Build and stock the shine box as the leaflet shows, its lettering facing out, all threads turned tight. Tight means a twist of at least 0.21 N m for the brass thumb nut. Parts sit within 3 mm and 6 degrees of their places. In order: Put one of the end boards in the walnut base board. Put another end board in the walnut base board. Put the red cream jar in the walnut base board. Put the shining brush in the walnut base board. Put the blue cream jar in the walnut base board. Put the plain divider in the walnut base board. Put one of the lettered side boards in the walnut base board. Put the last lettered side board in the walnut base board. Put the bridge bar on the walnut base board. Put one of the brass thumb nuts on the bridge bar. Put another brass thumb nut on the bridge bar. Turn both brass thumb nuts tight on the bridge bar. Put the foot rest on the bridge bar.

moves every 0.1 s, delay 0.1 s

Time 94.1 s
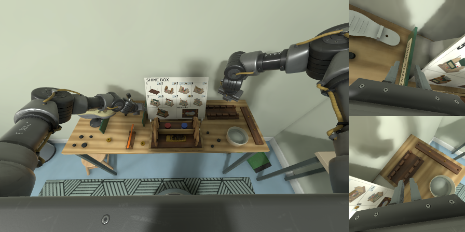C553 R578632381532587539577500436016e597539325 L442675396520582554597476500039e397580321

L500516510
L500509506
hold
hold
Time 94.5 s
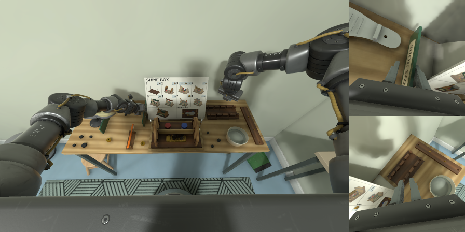C553 R578632381532587539577500436016e596539325 L442682401521581554597475501039e403586321

L500501500
hold
hold
L500501500500500500461
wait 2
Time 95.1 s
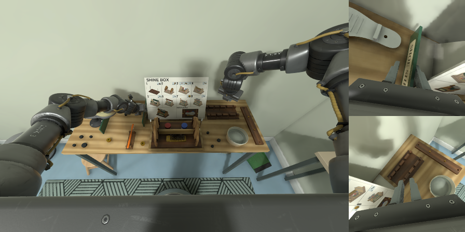C553 R578632381532587539577500436016e596539325 L442682401521581554597475501039e404586321

hold
hold
hold
L500499500
L500494500
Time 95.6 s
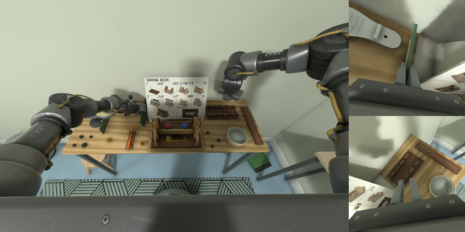C553 R578632381532587539577500436016e596539325 L442682401521581554597475501008e404586321

L500485501
L500475501
L500465500
L500457500
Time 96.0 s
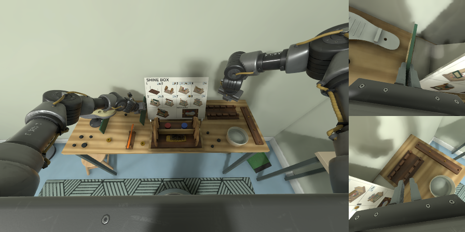C553 R578632381532587539577500436016e597539325 L442677401520581554597475501008e401582321

L500454500e483461503
L500453500
L500453500
L500453500
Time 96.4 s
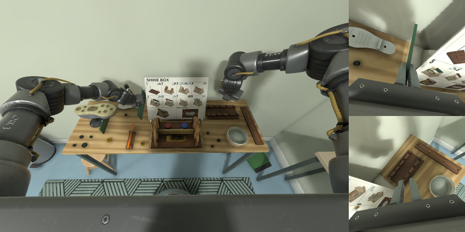C553 R578632381532587539577500436016e597539325 L442659401520581555597475501008e394568322

L500452500
L500453500
L500453500
L500453500e494466497
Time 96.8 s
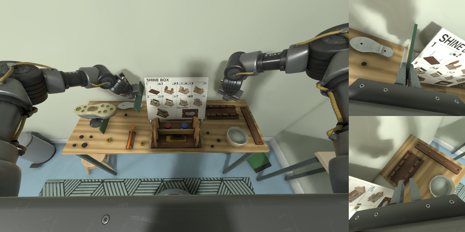C553 R578632381532587539577500436016e596539325 L441642401520581555597475501008e389556321

L500453500e496466497
L501453500e497467496
L505456498500503501500e499469496
L510461496500507501500e501472497
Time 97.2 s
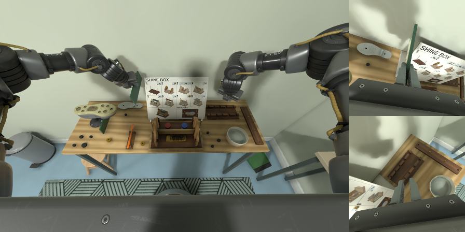C553 R578632381532587539577500436016e596539325 L442620401521581554597475501008e387544320

L519469492499513502500
L528478489499520503500
L535486485500525504500
L540494482500528505500
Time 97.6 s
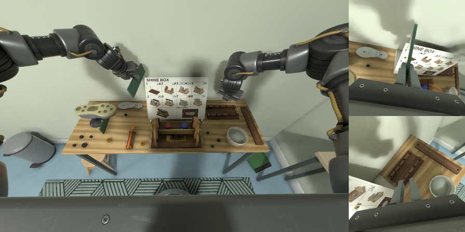C553 R578632381532587539577500436016e597539325 L449607398527582550596478485008e389535320

L543500481500530505500
L543507481500531505500
L543512481501531505500
L541517481502531504500
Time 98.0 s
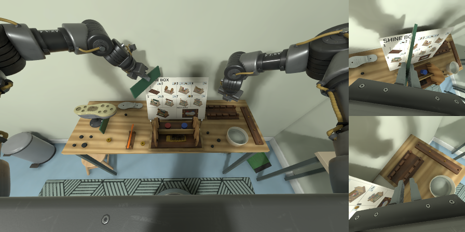C553 R578632381532587539577500436016e597539325 L463605391538584538586483452008e395532322

L542520480503531504500e527501510
L540523480503530504500e530501510
L540528481503530504500
L538533482503529503500
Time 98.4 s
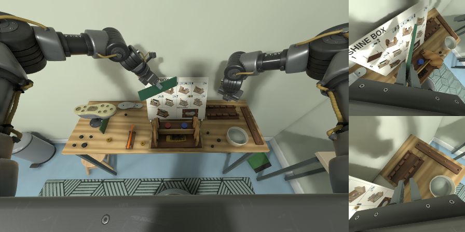C553 R578632381532587539577500436016e597539325 L482613382546586521555491417008e406534327

L537538482504528502500
L534540484504526502500
L529542486504522502500
L523543489503517501500
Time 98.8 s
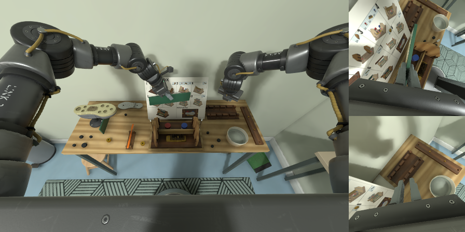C553 R578632381532587539577500436016e596539325 L496628375548588506518497402008e420541331

L515543492502511500500
L507539496501506500500
L502532499
L500522500
